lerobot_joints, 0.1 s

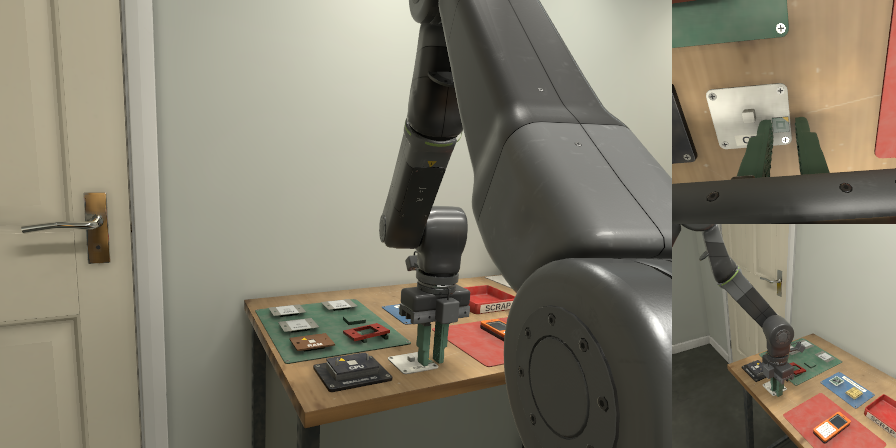R joints 2 53 88 0 38 -16, 558 -81 835, 0 0 -100, 24 -97 0, 20. Torso joints 495. Camera -103 189 1177, 98 -14 -17, -14 -99 3
{"j1.pos": 1.9, "j2.pos": 53.2, "j3.pos": 88.4, "j4.pos": 0.2, "j5.pos": 38.2, "j6.pos": -15.8, "grip.pos": 18, "t1.pos": 494.5}

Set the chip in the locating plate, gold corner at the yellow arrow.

{"j1.pos": 2.5, "j2.pos": 53.4, "j3.pos": 88.1, "j4.pos": 0.1, "j5.pos": 38.3, "j6.pos": -16.3, "grip.pos": 18, "t1.pos": 494.5}
